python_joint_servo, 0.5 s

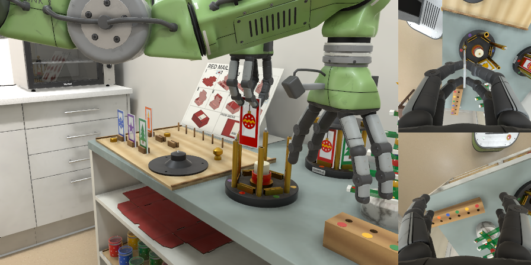R joints 18 -17 84 39 129 136 21, 484 -331 176, 0 0 -100, 0 100 0, 126, tips 18 -74 147, 18 74 147, -18 74 147, -18 -74 147. L joints -30 1 81 28 55 -141 -69, 496 -43 232, 1 -2 -100, 90 44 0, 0, tips 18 7 146, 18 -8 145, -18 -7 146, -18 7 146. Torso joints 820. Base. Camera 145 -712 353, 32 91 -25, 94 -33 1
right.servo_j([0.319, -0.289, 1.469, 0.684, 2.251, 2.373, 0.361])
right.gripper.move(0.126)
right.move_thumb(0.018, -0.074, 0.147)
right.move_index(0.018, 0.074, 0.147)
right.move_middle(-0.018, 0.074, 0.147)
right.move_ring(-0.018, -0.074, 0.147)
left.servo_j([-0.520, 0.022, 1.414, 0.492, 0.959, -2.454, -1.212])
left.gripper.move(0.000)
left.move_thumb(0.018, 0.007, 0.146)
left.move_index(0.018, -0.008, 0.145)
left.move_middle(-0.018, -0.007, 0.146)
left.move_ring(-0.018, 0.007, 0.146)
torso.move(0.820)
base.move(0.000, 0.000, 0.000)

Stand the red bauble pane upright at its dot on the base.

right.servo_j([0.319, -0.290, 1.470, 0.685, 2.250, 2.373, 0.361])
left.servo_j([-0.521, -0.012, 1.192, 0.615, 0.795, -2.216, -1.375])
left.move_thumb(0.018, -0.005, 0.140)
left.move_index(0.018, 0.009, 0.137)
left.move_middle(-0.018, 0.013, 0.136)
left.move_ring(-0.018, -0.013, 0.136)
